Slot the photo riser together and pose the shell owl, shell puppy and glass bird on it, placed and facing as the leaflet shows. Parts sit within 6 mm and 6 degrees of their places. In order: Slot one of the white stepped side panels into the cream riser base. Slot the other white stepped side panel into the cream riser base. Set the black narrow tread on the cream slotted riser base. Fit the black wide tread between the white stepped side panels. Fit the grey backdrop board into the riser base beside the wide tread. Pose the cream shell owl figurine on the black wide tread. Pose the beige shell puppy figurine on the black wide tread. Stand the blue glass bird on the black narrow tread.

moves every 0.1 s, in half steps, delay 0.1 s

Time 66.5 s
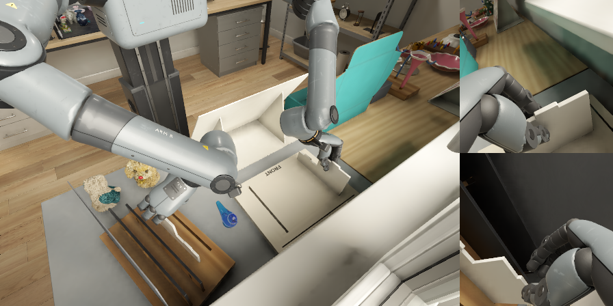C547 R459629323460587528434493426018t516530624i525564625m506564624r486565621e424536324 L577642370520596479416506446004t517465624i524445626m506445625r487446621e555546436

Lt500505500i501493500m500494500r499494500
Lt500511500i501487499m500490500r499490500
Lt500508500i501490499m500491500r499490500
Lt500504500
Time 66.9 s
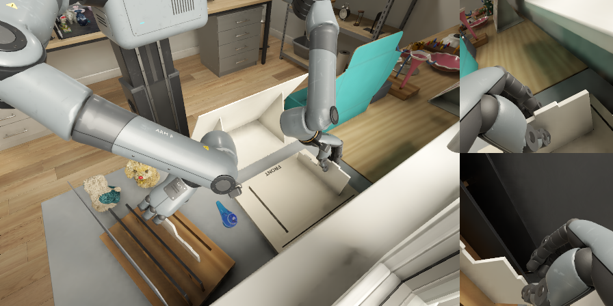C547 R459629323460587528434493426018t516530624i525564625m506564624r486565621e424536324 L577642370520596479416506446015t517470623i525438625m506439624r486440621e555546436

Li500499500
hold
hold
hold
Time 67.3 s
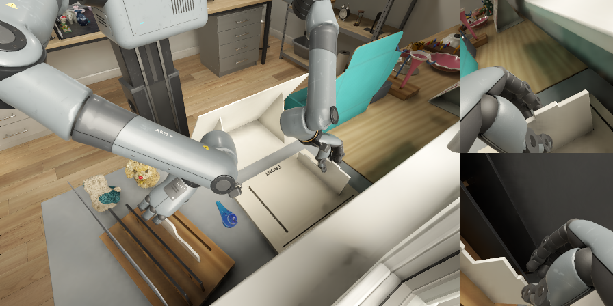C547 R459629323460587528434493426018t516530624i525564625m506564624r486565621e424536324 L577642370520596479416506446024t517474623i525433625m506433625r486433621e555546436

hold
hold
R502520495
R505538489498500499500
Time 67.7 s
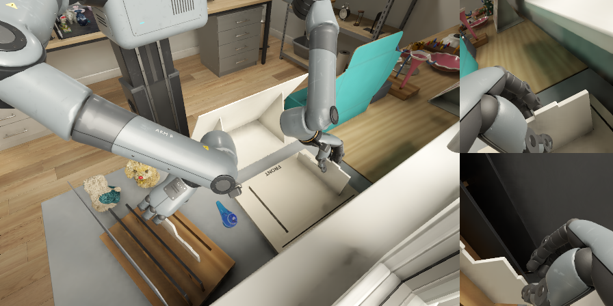C547 R459629323460587528433493426018t516530624i525564625m506564624r486565621e425537324 L577642370520596479416506446024t517474623i525433625m506433625r486433621e555546436

R503546493
R503544497
R501538498
R500528500
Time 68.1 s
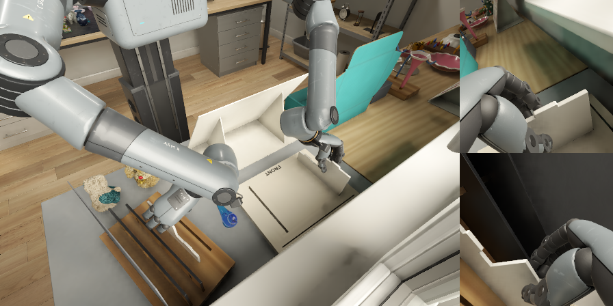C547 R460639322460587527433493426018t516530624i525564625m506564624r486565621e428543327 L577642370520596479416506446024t517474623i525433625m506433625r486433621e555546436

R499516502
hold
hold
hold
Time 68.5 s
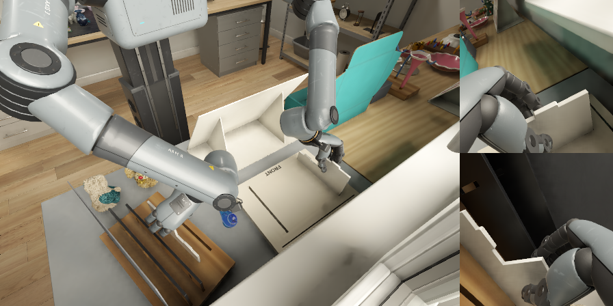C547 R460642322460588527433493426018t516530624i525564625m506564624r486565621e429544327 L577642370520596479416506446024t517474623i525433625m506433625r486433621e555546436

hold
Rt500504500i500497500m500498500r500497500
Rt500506500i500495500m500495500r500495500
Rt500506500i500495500
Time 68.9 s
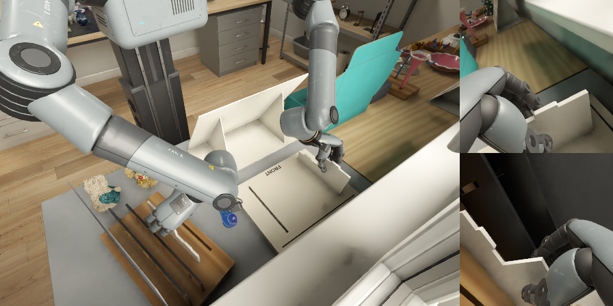C547 R460642322460588527433493426015t516531624i525563625m506563624r486563621e429544327 L577642370520596479416506446024t517474623i525433625m506433625r486433621e555546436

Rt500506500i499494500m500495500r500495500
Rt500506500i499495500m500495500r500495500
Rt500506500i499494500m500495500r500495500
Rt500501499i500499499m500495500r500495500
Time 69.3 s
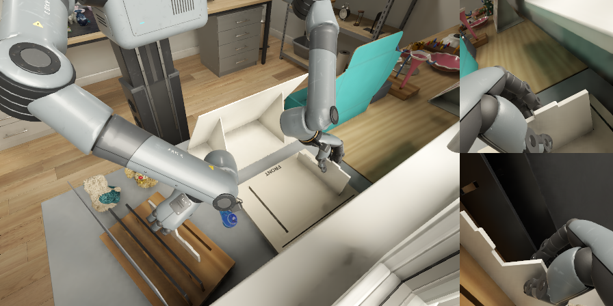C547 R460642322460588527433493426004t516537624i524557625m506557625r487557621e429544327 L577642370520596479416506446024t517474623i525433625m506433625r486433621e555546436

Rt502511497i500494498m500498499r500498499
Rt504527488i499486494m500495496r500496498
Rt507541478i498478490m500491494r500494497
R500498500t507542475i498476488m500489494
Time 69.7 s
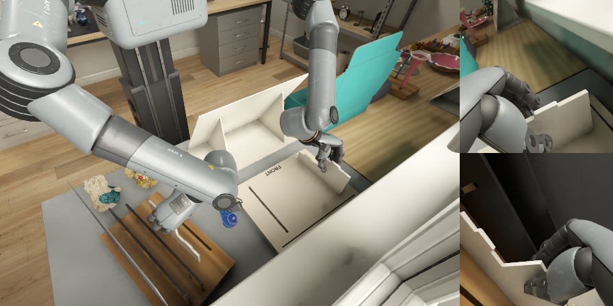C547 R460642322460588527434493426001t516538624i524555625m506556625r487556621e429544327 L577642370520596479416506446024t517474623i525433625m506433625r486433621e555546436

R500486500m500488494
R500472500i498476487
R500460500500500500500
R500452500
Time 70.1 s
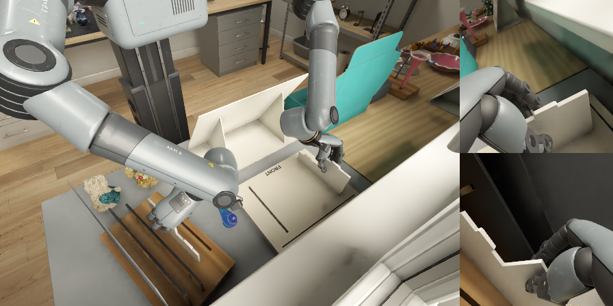C547 R460638322460588527434493425000t516540623i524555625m506556624r487556621e427541326 L577642370520596479416506446024t517474623i525433625m506433625r486433621e555546436

R500448500
R500448500
R500454500
R500462500e498468495
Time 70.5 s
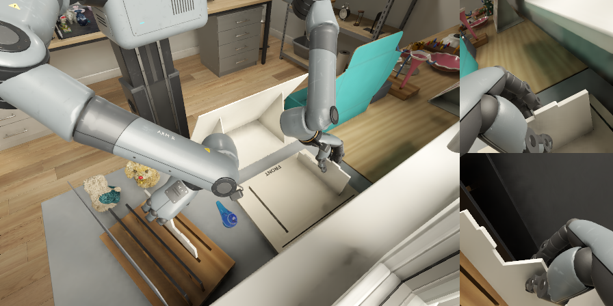C547 R460627321460588527434493425000t516540623i524555625m506556624r487556621e424534324 L577642370520596479416506446024t517474623i525433625m506433625r486433621e555546436

R500478500
R500492500
hold
hold
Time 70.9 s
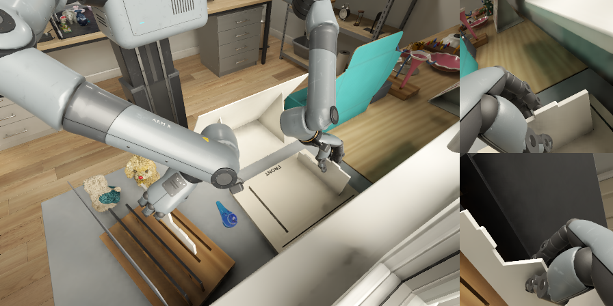C547 R460623322460588527434493426000t516540623i524555625m506556624r487556621e424531323 L577642370520596479416506446024t517474623i525433625m506433625r486433621e555546436

R505498504499506497500 L500476500
R511494509500514496500 L500452500
R518492514500520491500 L500434500e519466521
R521490518499524488500 L499422502
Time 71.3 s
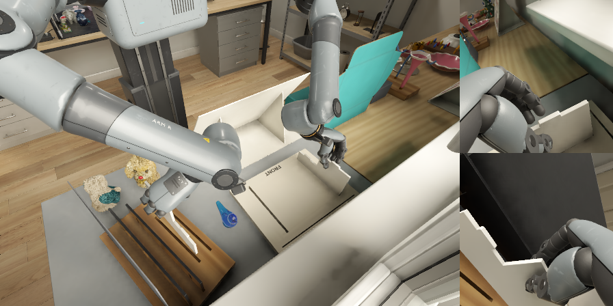C547 R462623323466589530427495432000t516540623i524555625m506556624r487556621e424532323 L577633370520596478416506446024t517474623i525433625m506433625r486433621e558541438

R524488519499530487500 L502406501
R527488523502532486500 L500396500502498501500
R529490524504532486500 L495392498499492506500
R529490524504534486500 L492394494496486509500
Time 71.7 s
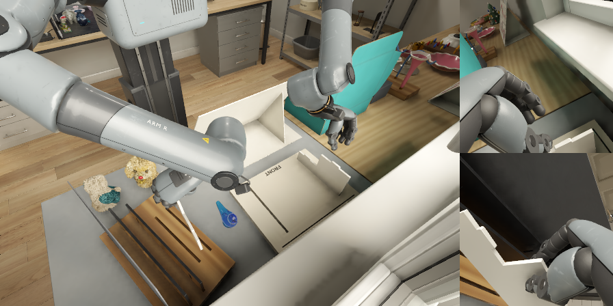C547 R468620328481591536415503448000t516540623i524555625m506556624r487556621e423533323 L577614370520596479417505445024t517474623i525433625m506433625r486433621e561532442

R529488524505534485500 L489406491494478515500
R529488524505532483500 L484422486491472520500
R527490523507532484500 L483440484490470522500
R529490524509532484500 L482456486489472519500
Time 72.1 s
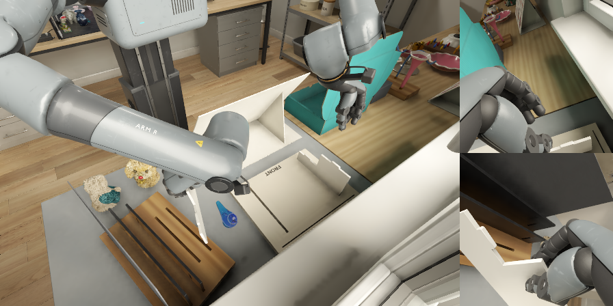C547 R475618333502591541405515471000t516540623i524556625m506556624r487556621e420534323 L573595368512596476428492431024t517474623i525433625m506433625r486433621e562524444

R529490524511532485500t509540476i498475487r501493497 L482468486488472519500
R527490523510532487500 L483474488487470520500
R527490523512532488500 L486478492486472522500
R527492523513532486500 L489480495486474522500
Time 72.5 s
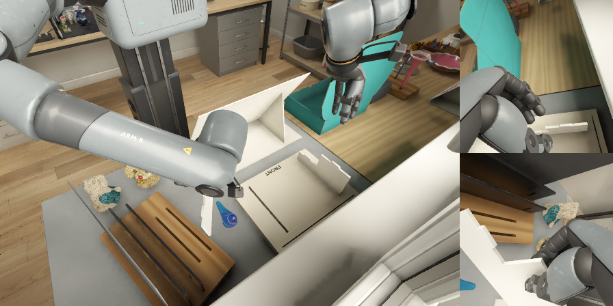C547 R482616338522587545403526496000t517540623i524556625m506556624r487555621e417536323 L569588364504595469447475419024t517474623i525433625m506433625r486433621e562524443

R526494520514532489500 L494484499484474521500
R527494518515532491500 L499488502483476523500
R527496518517532492500 L505494509482478525500
R526496516517532492500 L511496514480482526500
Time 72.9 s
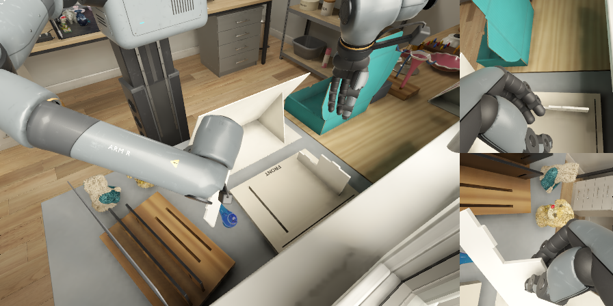C547 R490614343542578546409533526000t517540623i524556625m506556624r487555621e412541324 L568584364493589456472456415024t517474623i525433625m506433625r486433621e564526449

R524498515516534494500 L517502521479484528500
R524500515515534496500 L522506525481486529500
R525500513516532498500 L528512530480490531500
R524500510518532499500 L531518533480492531500
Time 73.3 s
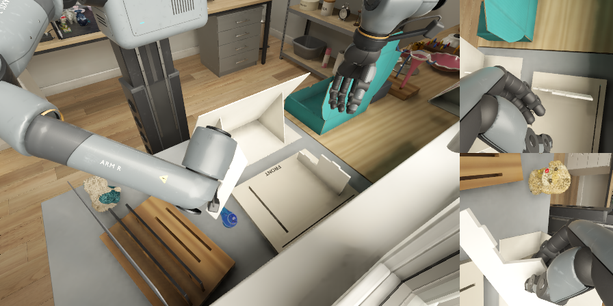C547 R495614345554572543419532549000t517540623i524556625m506556624r487555621e410544325 L571585368482580443490441420024t517474623i525433625m506433625r486433621e565529458

R522502510518532499500 L533520534483494530500
R522504510515532500500 L533518534485494530500
R521504507516532503500 L530516531486494527500
R521504507516532503500 L526514526488496523500
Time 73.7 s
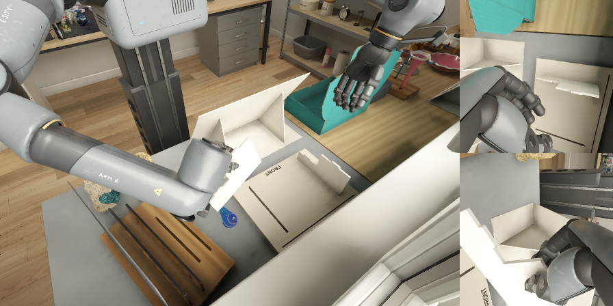C547 R501615347564567538433523571000t517540623i524556625m506556624r487555621e408548326 L578588375468567433509431428024t517474623i525433625m506433625r486433621e565534469

R520504504516534503500 L521512522491496520500
R520506504515534505500 L516510518493496516500
R520506504515532506500 L507506510496498509500
R518506504515532506500t507540477i498474487m500489495
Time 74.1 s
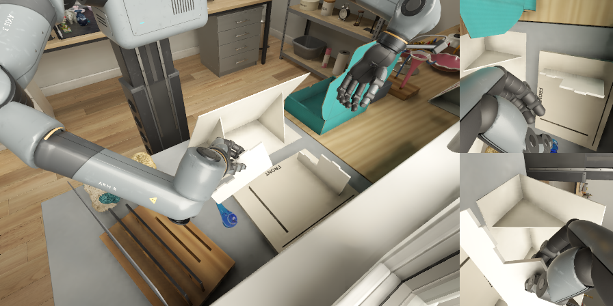C547 R506616348570565529453512588000t517540623i524556625m506556624r487555621e406553328 L582590379462557428520429433024t517474623i525433625m506433625r486433621e564537473

R517506501514532508500 L500500500
R517506501512534507500
R517508501512534507500
R516508498513532510500
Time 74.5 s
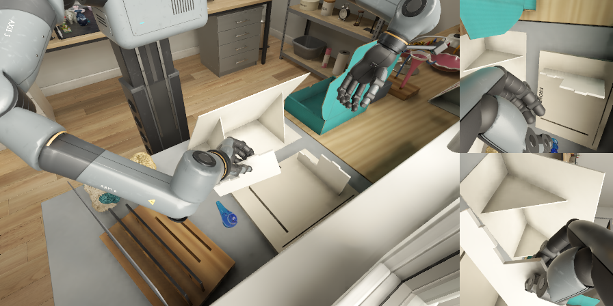C547 R510617347572567518476500597000t517540623i524556625m506556624r487555621e404556329 L583590379462557428521429433024t517474623i525433625m506433625r486433621e564538473

R518508499510532511500
R518508499510534511500
R516510498510534511500
R514510497510532511500
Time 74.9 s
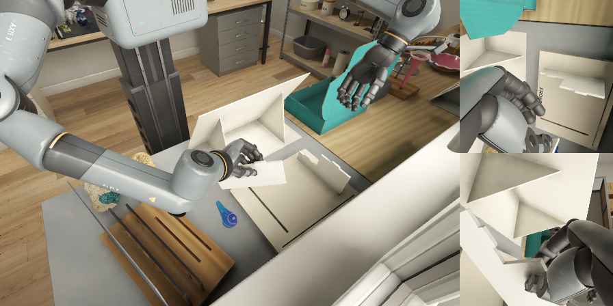C547 R514620346569572506502490599000t517540623i524556625m506556624r487555621e402558331 L583590379462557428521429433024t517474623i525433625m506433625r486433621e564538473

R516508498508532512500
R517508496508534512500
R517508496506534511500
R517510496506534511500e508488492
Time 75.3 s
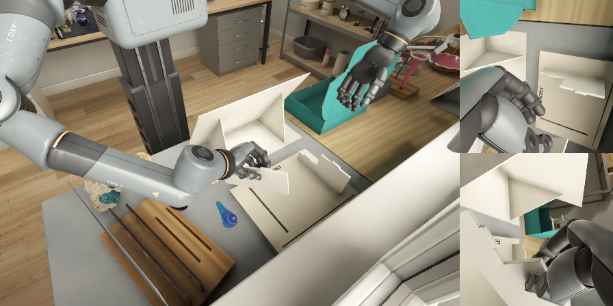C547 R517622345562578494528484595000t517540623i524556625m506556624r487555621e402559331 L583590379462557428521429433024t517474623i525433625m506433625r486433621e564538473

R519510497506534511500
R517510496506534511500
R517510496505534513500
R519510497503534512500
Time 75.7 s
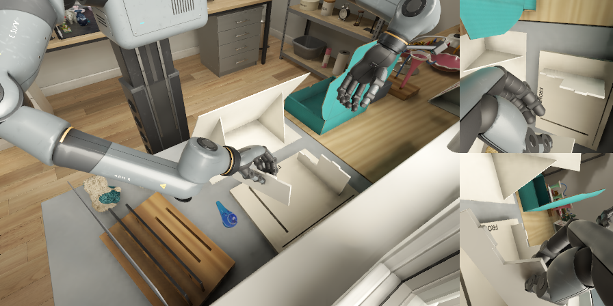C547 R521625344550585482556484581000t517540623i524556625m506556624r487555621e406554328 L582590379462557428521429433024t517474623i525433625m506433625r486433621e564538473

R518512499503532512500
R516512498503530512500
R514510497502528510500
R513510499501524507500
